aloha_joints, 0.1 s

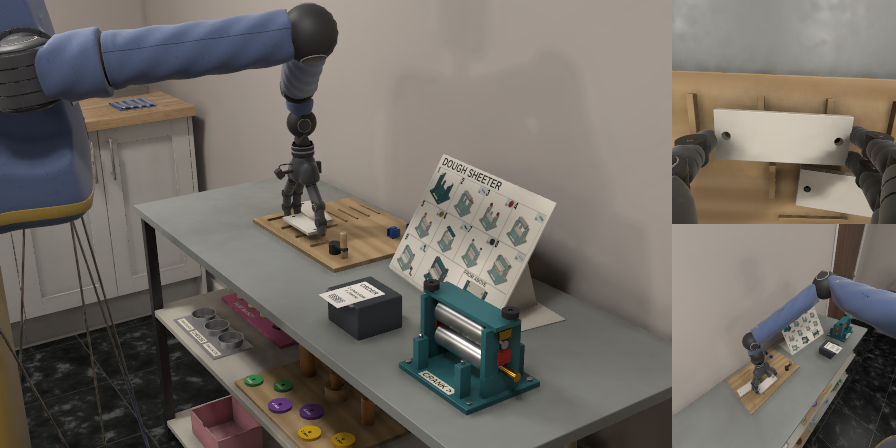R joints 97 10 -116 98 -64 3 74, 705 86 45, 0 0 -100, -23 97 0, 139, tips 0 -83 177, 15 78 178, -15 78 179. Torso joints 749. Base. Camera 195 -2004 812, 26 90 -34, 96 -28 -3
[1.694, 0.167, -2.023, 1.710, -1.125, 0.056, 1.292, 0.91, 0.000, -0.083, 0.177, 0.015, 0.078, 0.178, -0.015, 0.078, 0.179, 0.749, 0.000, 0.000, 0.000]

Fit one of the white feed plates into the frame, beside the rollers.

[1.740, 0.220, -2.016, 1.771, -1.118, 0.048, 1.296, 0.81, 0.000, -0.066, 0.180, 0.015, 0.062, 0.181, -0.015, 0.066, 0.182, 0.751, 0.000, 0.000, -0.001]
